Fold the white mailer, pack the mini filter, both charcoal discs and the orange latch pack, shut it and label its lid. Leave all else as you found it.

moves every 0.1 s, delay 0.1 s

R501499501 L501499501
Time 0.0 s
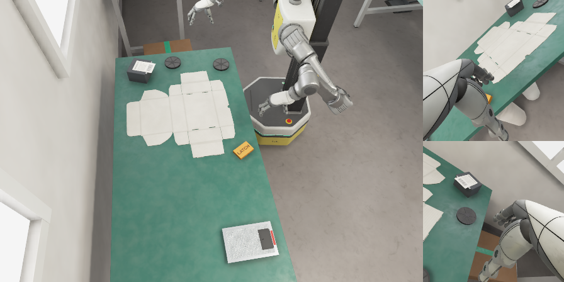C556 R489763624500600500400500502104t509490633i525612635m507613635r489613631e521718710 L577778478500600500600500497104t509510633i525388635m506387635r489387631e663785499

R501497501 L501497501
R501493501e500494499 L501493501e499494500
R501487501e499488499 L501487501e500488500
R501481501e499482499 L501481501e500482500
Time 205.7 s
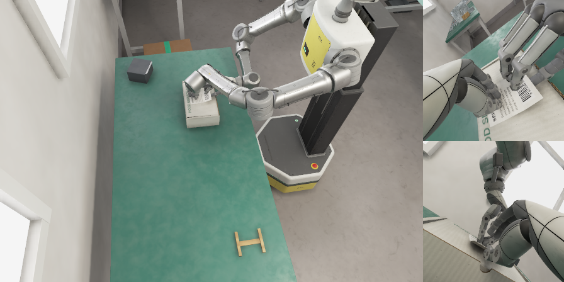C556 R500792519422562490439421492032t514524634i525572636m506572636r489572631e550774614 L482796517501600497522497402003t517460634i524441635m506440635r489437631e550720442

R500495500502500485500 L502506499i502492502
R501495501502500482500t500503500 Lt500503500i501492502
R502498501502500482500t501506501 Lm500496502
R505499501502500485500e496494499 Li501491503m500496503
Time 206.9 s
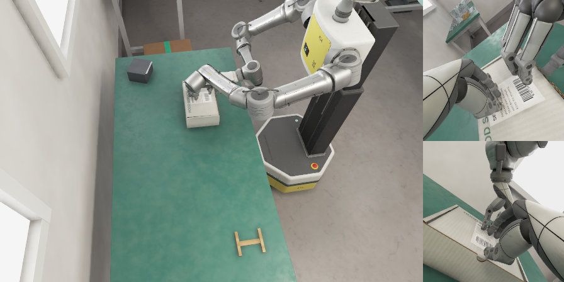C556 R506791520447585493416447489027t515529634i525572636m506572636r489573632e548772614 L482796517500600497522497402007t517462634i525438635m506438635r489437631e550720442

R514500509499500505500
R526502517499500511500e511509515
R531508519499500512500e514511516 Li501492503m500494503
R529516515498500510500e517513513
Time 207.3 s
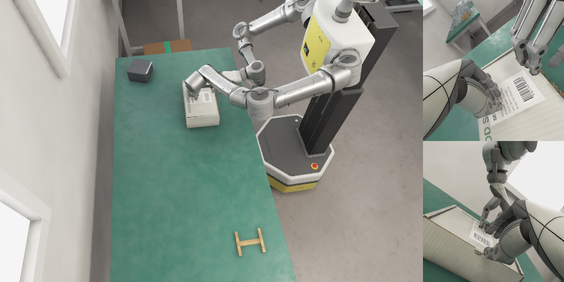C556 R513792525439579492422438489027t515529634i525572636m506572636r489573632e553776619 L482796517500600497522497402007t517461634i525437635m507439635r489437631e550720441

R519526509e516513508
R509533504e513511503 L503507500
R501530501e508508500 L507506500i501492502
R495523500500500500500e504504499 L513505501
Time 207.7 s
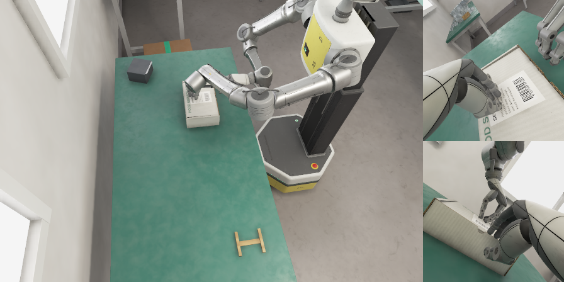C556 R520803528434574491426433490027t515529634i525572636m506572636r489573632e558781621 L482796517500600497522497402007t517461634i525438636m506438636r489437631e550720441

R492514499 L518505502
R492505499500500500500 L522506502i501493501e502496494
R495500499 L523506502i501495500
L524506502m501497501
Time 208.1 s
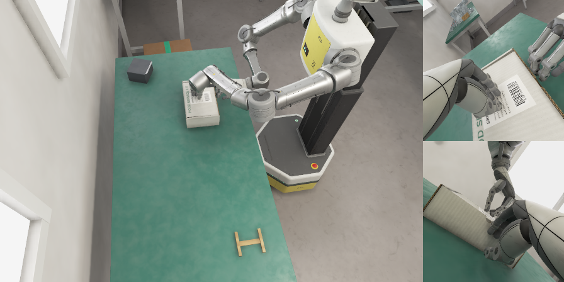C556 R516808528433574491426433491026t515529634i525572636m506570635r489573632e559780621 L488796518500600497522497402010t517461634i525434637m506436636r489437631e552717437

L524505501i501499500m501498501
Rm500503500 L523505502i501500500
L521504501i501501500m500498501
Rm500504501 L520504501i500502500m500498501
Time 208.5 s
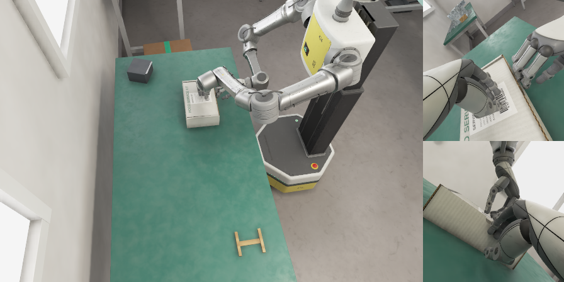C556 R516808527433574491427433491025t515529634i525572636m506570634r489573632e559780621 L497797519500600497522497402010t517461634i525434636m507437636r489437631e554715433

L518504501i500502500e502498496
L515504501i500502500m500498501e500498499
Rm501505502 L510503500m500498501
Li500501500
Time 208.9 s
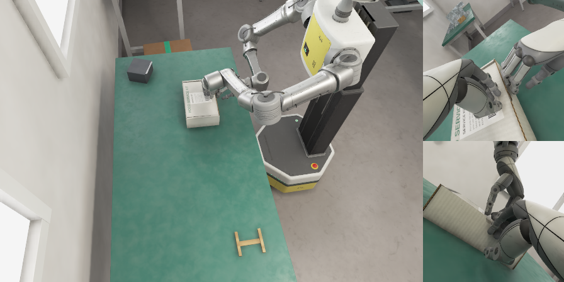C556 R517808527433574491427433491026t515529634i525572636m506571635r489573632e559781621 L503797520500600497522497402008t517461634i525436636m507438635r489437631e555714431

Lm500498502
hold
R500500500m500505501 Li500501500
R504500500 L502497499
R509498503501499499500t500499500i500502500m500507501r500501500 L503490498t500502500i500499500m501496502r500498500
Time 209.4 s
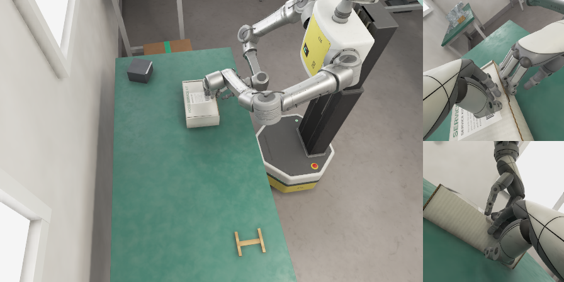C556 R517808528433574491427433491026t515529634i525572636m507572635r489573632e559781621 L503797520500600497522497402007t517461634i525438636m506438635r489437631e555713431

R511490512501496497500t499495500i500505500m500509500r500505500e499489517 L504481490501496500500t499505500i500495500m501493501r500495500
R511482522502493495500t499492500i500508500r500508500e496477533 L507475481502491501500t499508500i500491500m500493499r500492500
R509475530503490493500t498490500i500510500m500506499r500510500e495466546 L512472472502487501500t498510500i500489500m500492498r500490500
R507471536504487491500t498489500i500511500m500507500r500511500e496456555 L515473465502485501500t498511500i500489500m499491499r500489500
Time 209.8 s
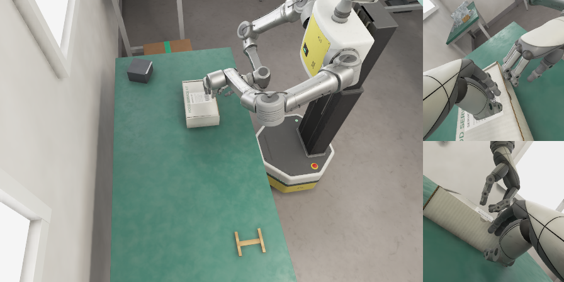C556 R521803534438578488424437483040t514523634i525578636m507582636r489579632e558773633 L505789514500600499530499405020t516467634i525432636m507430636r489431631e561706421

R502469540504486491500t498489500i500511500m500509500r500511500e499444561 L518477459503485501500t498511500i500489500m500490500r500489500
R499469541503487491500t499491500i500509500m500508500r500509500e504434560 L521482457503485501500t498511500i500489500m500489500r500489500
R497469541504487491500 L522484456503485501500t498511500i500489500m500489500r500489500
R495470540504487491500 L522484457503485501500t498511500i500489500m500489500r500489500
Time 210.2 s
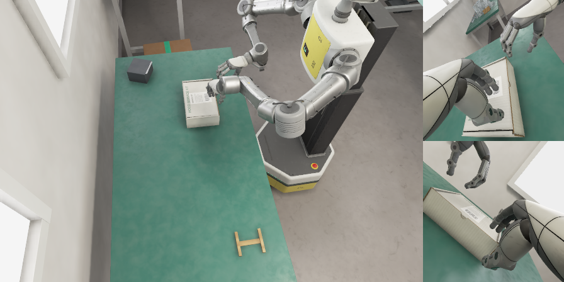C556 R522791551453586482421450464063t512511634i525591636m507591636r489592632e560746659 L513779497497600502552503414047t513480635i525418636m507417636r489417631e578702403

R494472539503487491500 L522485458502485501500t499509500m500492500r500492500
R494473537503488491500 L520486461502486501500
R495477531503490493500 L517488467502488501500
R497482524502493495500 L513491475501491501500
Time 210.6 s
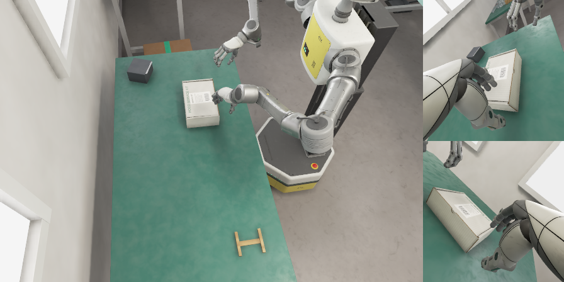C556 R520779567468593480424462447066t512510634i525592636m507592635r489593632e572717676 L522772479494600505569508428066t512490635i525409636m507408636r489408631e597701391

R498490514501496497500 L507496486501495500500
hold
hold
hold
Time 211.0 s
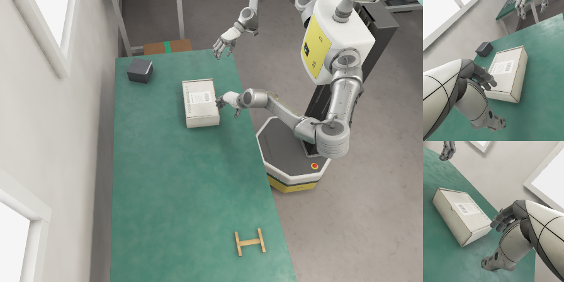C556 R519776572473594479426466443066t512510634i525592636m507592635r489593632e576711678 L524771474493600507573509433067t512491634i525409636m507408636r489408631e601701389

hold
hold
hold
hold
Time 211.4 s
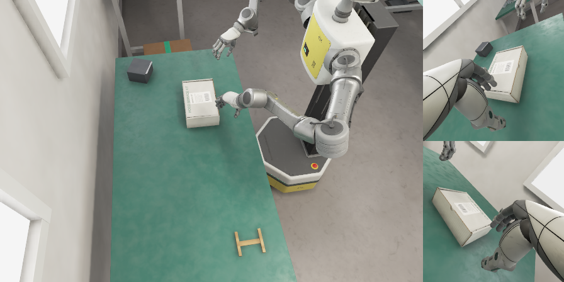C556 R519776572473594479425466443066t512510634i525592636m507592635r489593632e576711678 L524771474493600506573509433067t512491634i525409636m507408636r489408631e601701389

hold
hold
hold
hold
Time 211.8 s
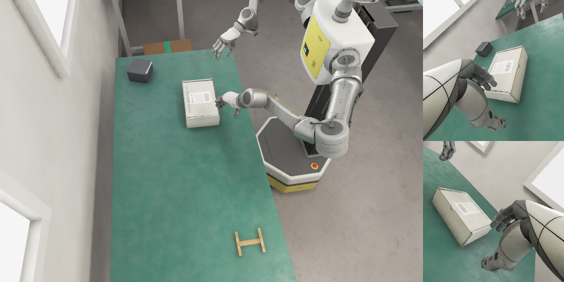C556 R519776572473594479425466443066t512510634i525592636m507592635r489593632e576711678 L524771474494600506573509433067t512491634i525409636m507408636r489408631e601701389

hold
hold
hold
hold
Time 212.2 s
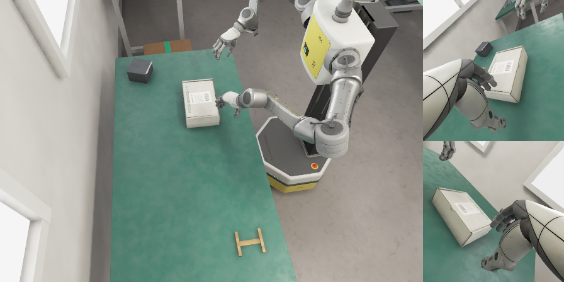C556 R519776572473594479425466443066t512510634i525592636m507592635r489593632e576711678 L524771474494600506573509432067t512491634i525409636m507408636r489408631e601701389

done
